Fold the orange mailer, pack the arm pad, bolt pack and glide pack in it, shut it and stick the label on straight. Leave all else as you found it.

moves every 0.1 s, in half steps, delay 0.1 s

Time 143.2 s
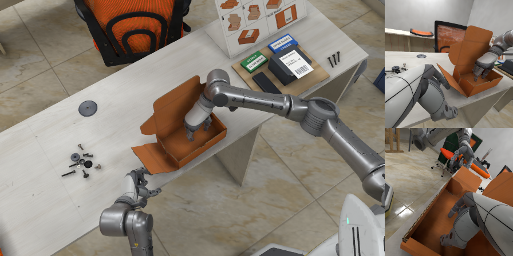C562 R503820411506600498420504440030t513518635i516582635m507547580r489544571e600775402 L466803360561573529541502409031t513482634i516417635m506453580r489457571e471820256

Ri499506501 L519460523503536526500
L519468523505540528500
Ri499507501 L517472523509540528500
L517478523513540525500
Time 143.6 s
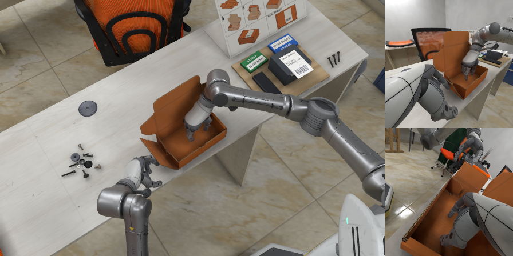C562 R503820411506600498420504440030t513518635i516582635m507547580r489544571e600775402 L469796365551584516512511401030t513482634i516417635m506453580r489457571e462811265

L515480523515540523500
L515484525517540521500
L515484525517538519500
Ri499508501 L517486525517532515500
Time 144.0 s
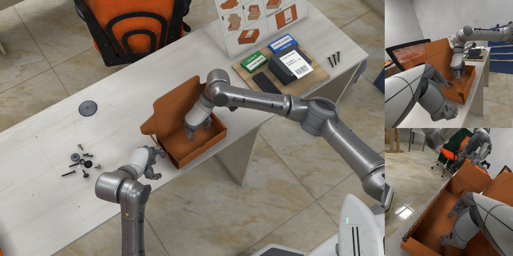C562 R503820411506600498420504440030t513518635i516583635m507547580r489544571e600775402 L472793370541590512479522405030t513482634i516417635m506453580r489457571e459806272

L517488525514524509500i499499500
L517494523510520506500
L517500521508518504500
L515506517508518502500e511502527
